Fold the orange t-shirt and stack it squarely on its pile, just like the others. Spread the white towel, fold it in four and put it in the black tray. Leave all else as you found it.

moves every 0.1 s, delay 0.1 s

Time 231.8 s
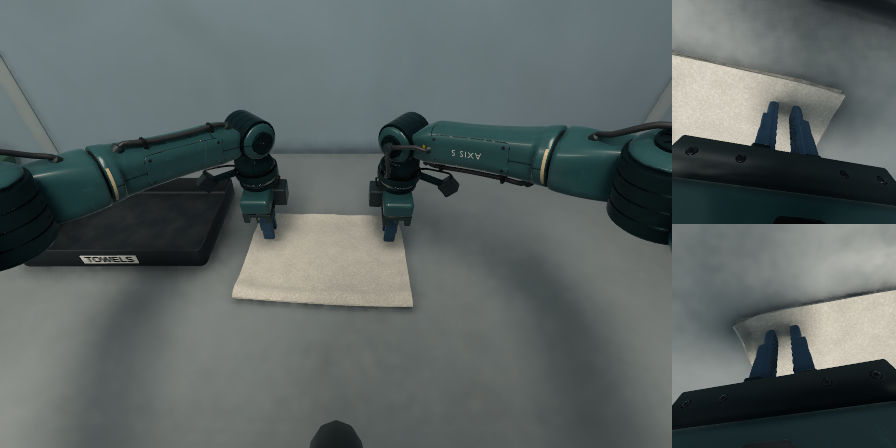C541 R527609373500599513496513401017e574539310 L469609374500599512503488599016e422547309 E500540

L500502500
R500500500500500500497 L500500500500500500497
hold
R500500500500500500497 L500500500500500500497
hold
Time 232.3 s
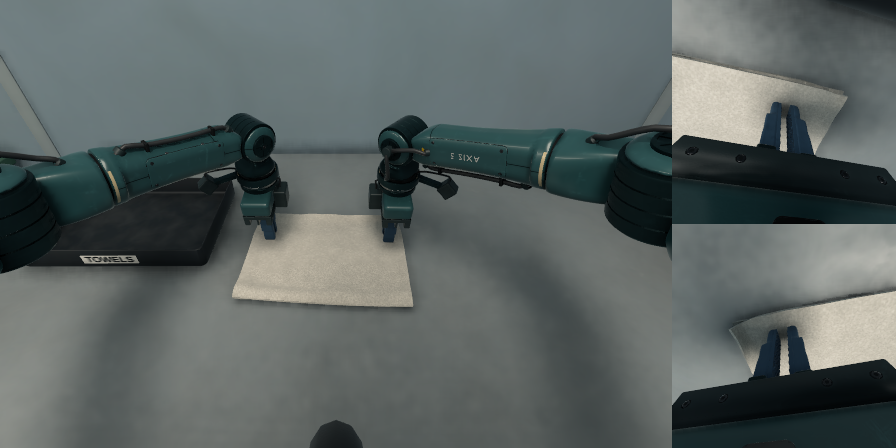C541 R527610373501599513496513401007e574540310 L469610374500599512503488599005e422547309 E500540

R500500500500500500497 L500500500500500500497
R500499499500500500524 L500500500500501500528
R497496494499503500500 L499496500500503500500
R494492489499507501500 L498492501501506501500
R490487482499510501500 L497487502501510501500
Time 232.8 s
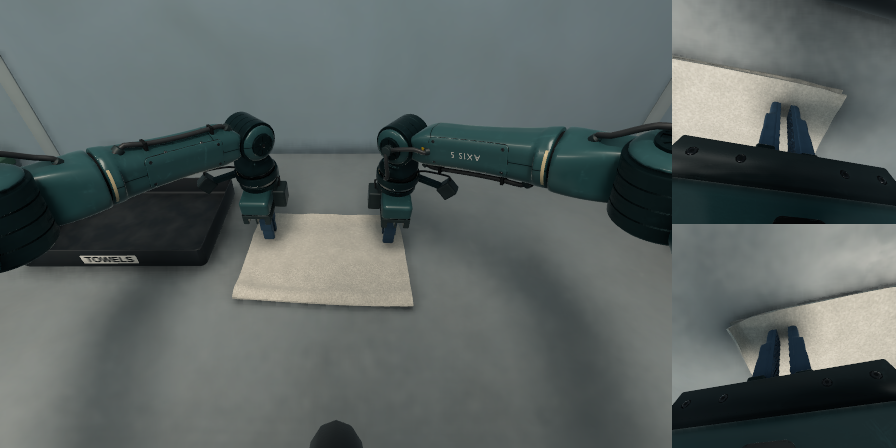C541 R526609372501599512493512401017e574539310 L469609374500599512506488599015e421547309 E500540

R488483477499513501500 L497485503501513502500
R485481474499515501500 L496482503501515502500
R484482473498516502500 L495483503501516502500
R482483474498516502500 L495484504501517502500
R481485477498516502500 L496486504501517502500
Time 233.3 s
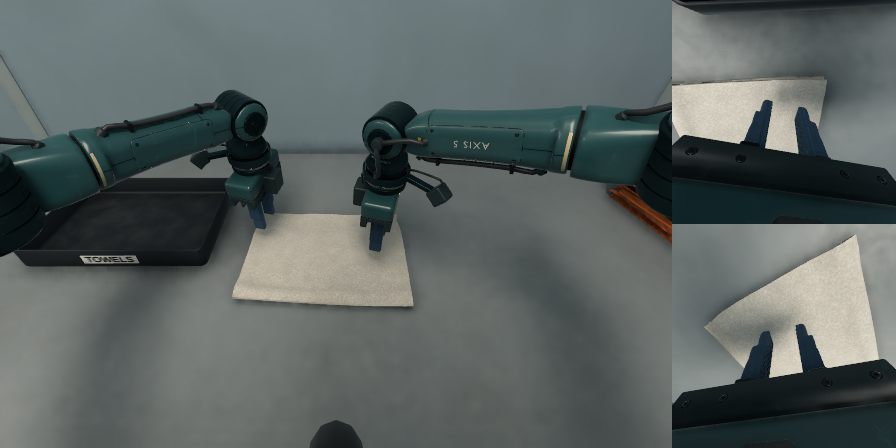C540 R519600359501600510468509406030e577533309 L467601376500599514532487594030e420543308 E500540

R480489479498517502500 L497489504501517503500
R480492482498517501500 L498493504501517503500e500493500
R479495486498517501500 L499496504501517502500
R477498488499516500500 L499498504501516501500
R477500490499517500500 L499500504502516501500
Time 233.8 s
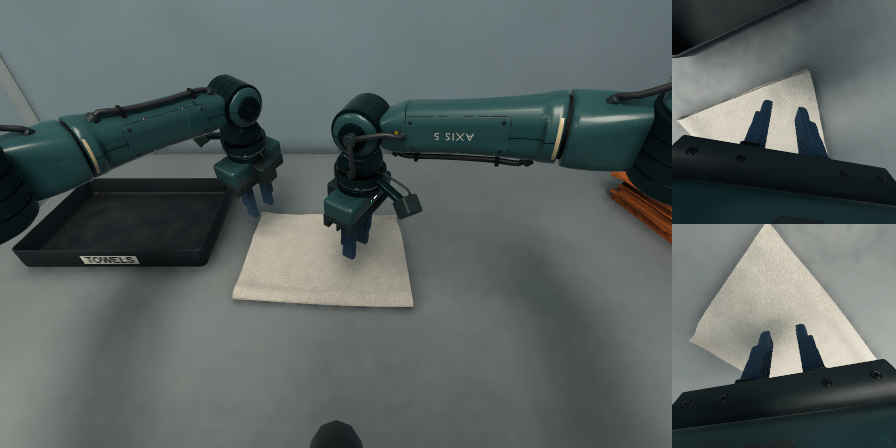C540 R508595350500600507441506420030e573529309 L465597378500599516560487579030e420541309 E500540

R477500491500517499500 L498500505502516501500
R476501491500517499500 L499500505501517501500
R475501492500517499500 L499501505501517501500
R474502492500517499500 L500502505502516501500
R473502493500516499500 L499502505502516501500
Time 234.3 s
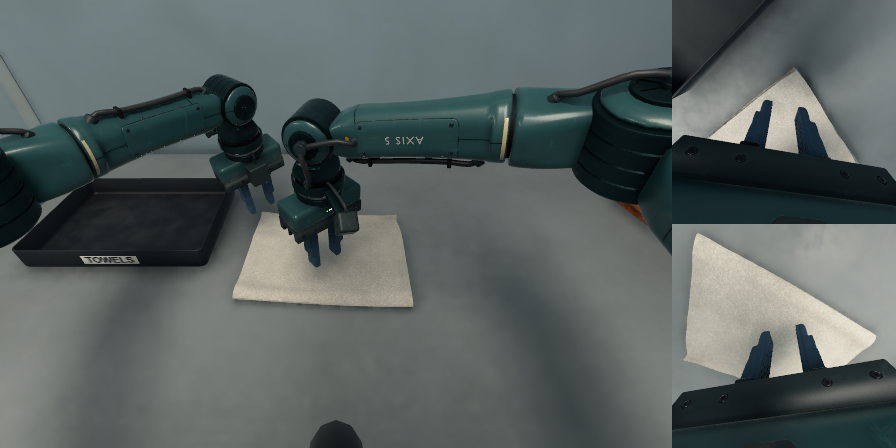C541 R495596345504600506419507442030e562529311 L465597380504598517581487557030e420541308 E500540

R472503493500516499500 L499502505501516501500
R472503494500517499500 L499502505501517501500
R471504494500517499500 L500503505501517501500
R470505495500517499500 L499504505502516501500
R469506496500517499500 L500505506502516501500
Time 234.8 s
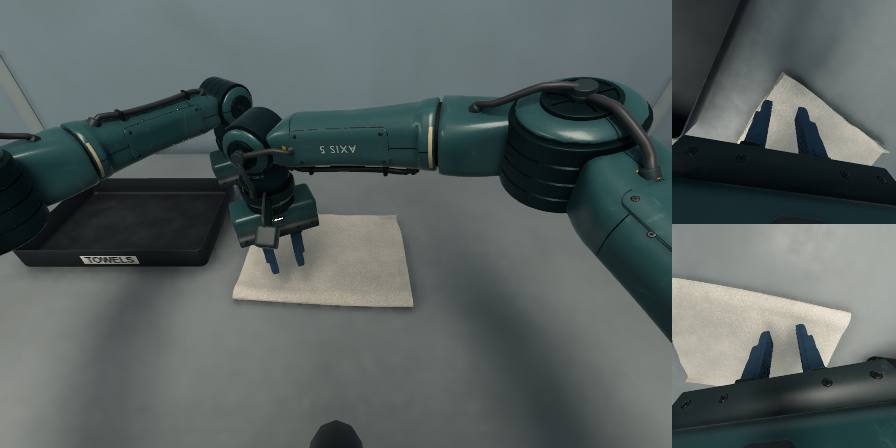C541 R480597342507600504405508469030e546530310 L465598383507598518595488530030e421543309 E500540

R469507497501516499500 L499505506501516501500
R472507498501514499500 L500506505501515501500e506500503
R476507499500512499500 L500506504501512500500
R482505499500510500500 L500504504501509500500
R487504499500507500500 L500502503501507500500
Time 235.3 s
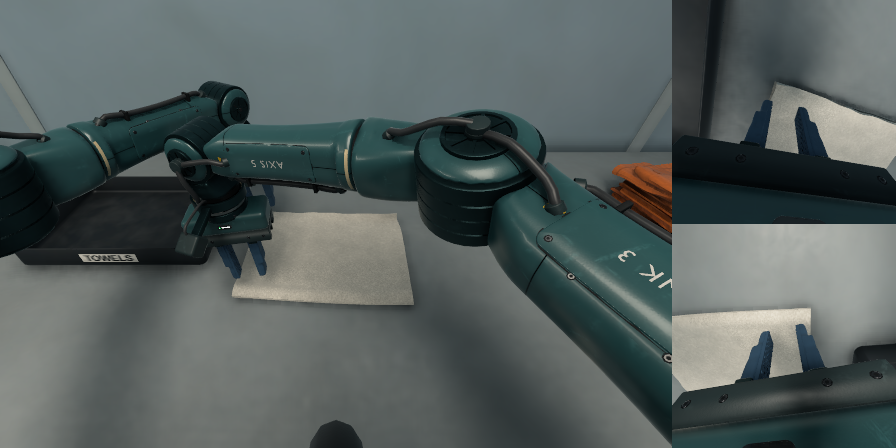C541 R466600340510599502401510495030e527535305 L464600385510598517599489504030e423543309 E500540

R493503500
hold
L500501500
hold
L500500500
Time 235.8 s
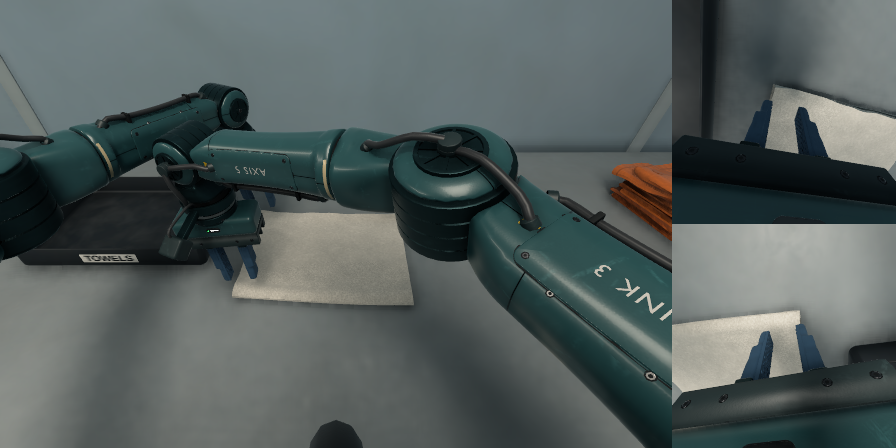C541 R463601340510599501401510500030e522537303 L464601386511598517599489500030e423544309 E500540

hold
R499504501501500500500 L500504500
R498512502503500501500 L499513501
R496519502504500501500 L498520502500500501500
R496521503504500501500e499514500 L498522502e504506500
R496516503503500501500e499514500 L499517501e504507501
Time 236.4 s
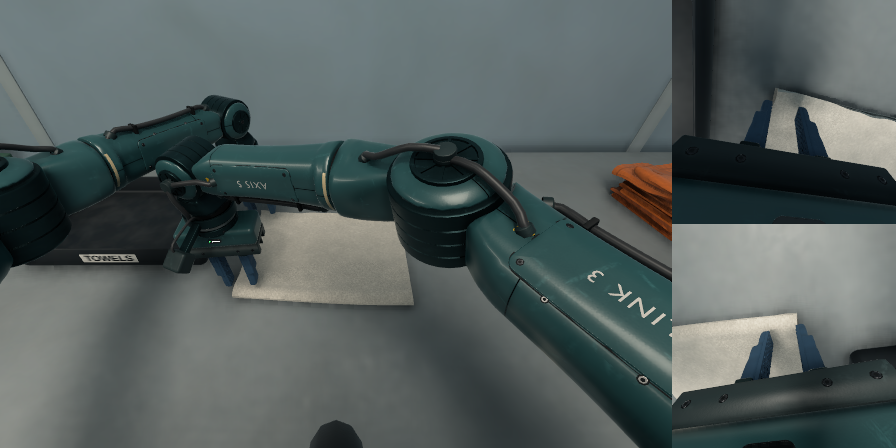C541 R462606341509599505400509500030e522539303 L464606386510598517599490500030e424546309 E500540

R499508502
L499502500
hold
hold
hold
hold
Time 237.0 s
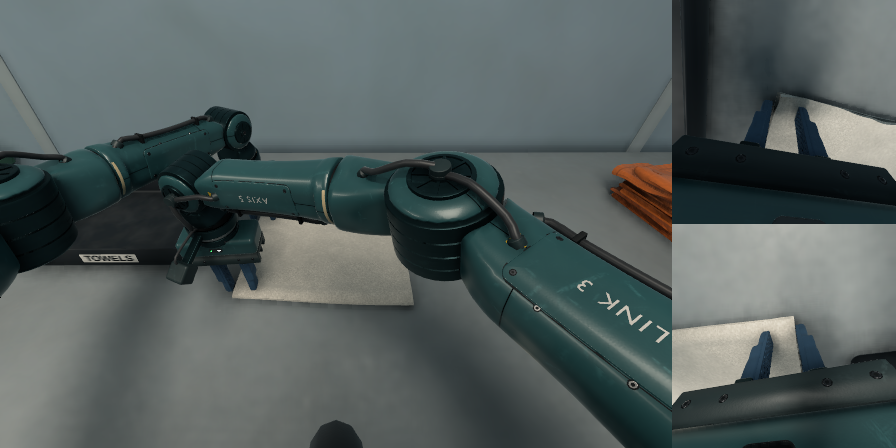C541 R462609342509599507400509500030e522542303 L464610387510598518599490500030e425548310 E500540

R500501500 L500501500
R500503500 L500503500
R500504500 L500504500
R500503500 L500504500
R500503500 L500504500
R500504500 L500504500
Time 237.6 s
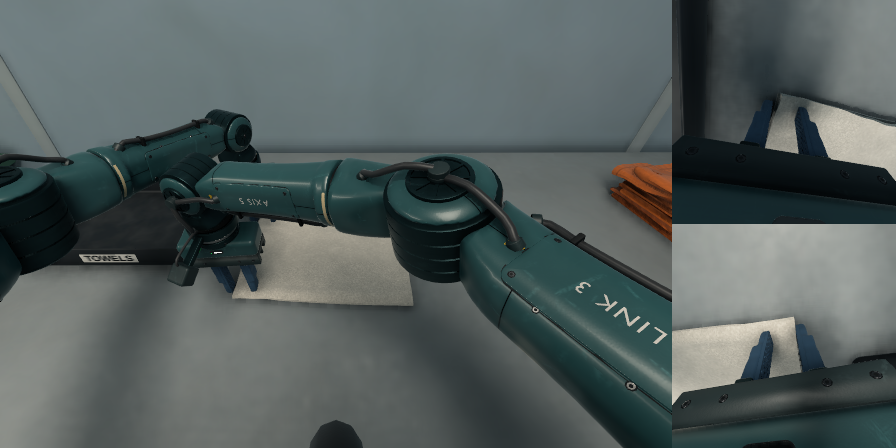C540 R462610342508599507400508500030e522543303 L464611387510598518599490500030e425549310 E500540

L500504500
L500504500
L500504500
hold
L500504500
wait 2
R500503500500500500497 L500504500499500500497
L501505500
R501504500500500500497
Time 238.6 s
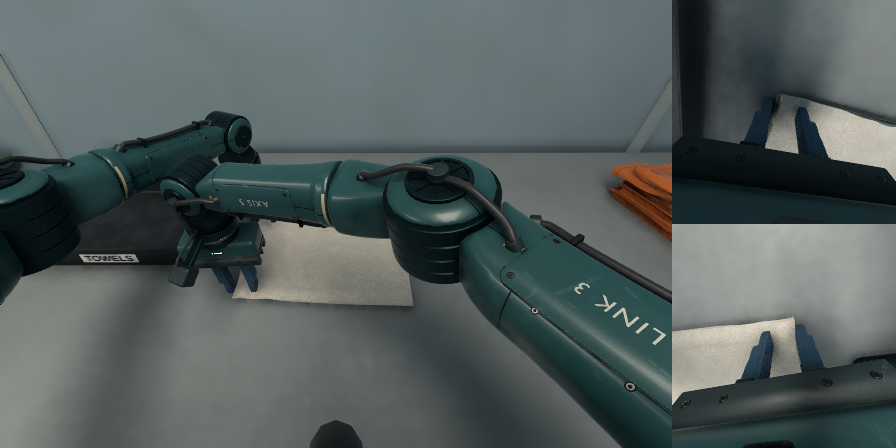C540 R462611342508599508400508500027e522543303 L464611387511598518599489500030e425549310 E500540

L501504500500500501496
R502503500499500500497 L502505500500500501508
L501505500500500501497
R502504500500500499497
R502504500
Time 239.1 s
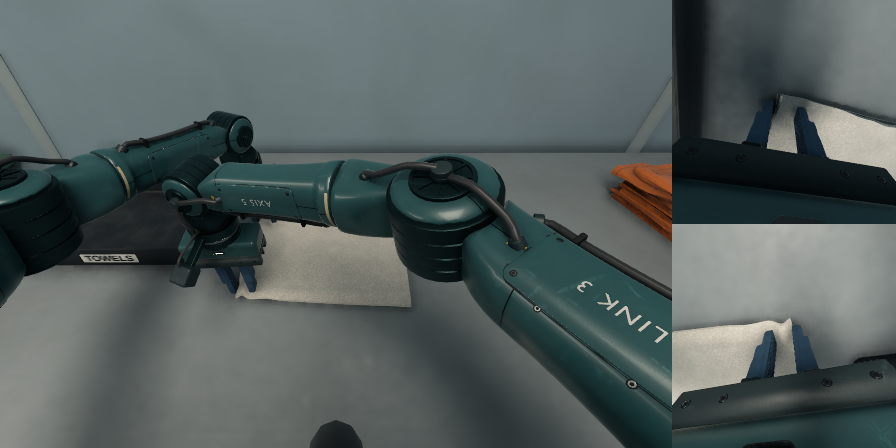C540 R462611342508599507400508500021e523543304 L464612387510598518599490500028e426549310 E500540

R502503500500500500497 L501505500499500501497
hold
R502504500499500500497 L501505499
R502504500 L502505499500500500497
R502504500499500500497
